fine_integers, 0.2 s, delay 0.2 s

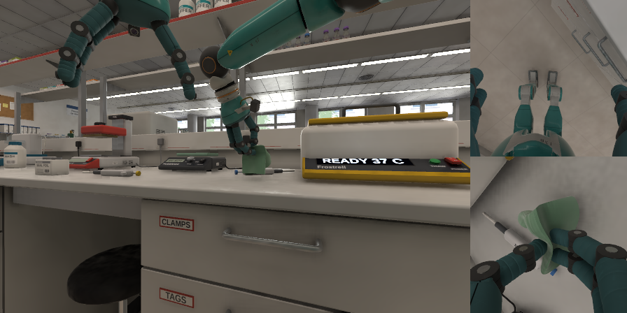R 648 -321 84, 16 -51 -84, -26 80 -54, 2, tips 0 -10 144, 12 9 146, -12 8 145. L 482 -37 168, 0 0 -100, 0 -100 0, 126, tips 0 75 145, 12 -74 147, -12 -74 147. Camera 174 -39 64, 90 -44 0, -44 -90 0
64772,-32114,8444,-4558,28986,-8509,159,0,-1013,14444,1152,864,14570,-1152,849,14533,48160,-3672,16781,31411,8,4,12610,0,7513,14545,1151,-7406,14654,-1152,-7406,14654

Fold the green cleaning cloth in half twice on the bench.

63819,-28798,5929,-4461,28287,-10221,0,0,-483,14216,1152,599,14456,-1152,531,14430,48176,-3704,16749,31414,9,-1,12610,0,7513,14545,1151,-7406,14654,-1152,-7406,14654
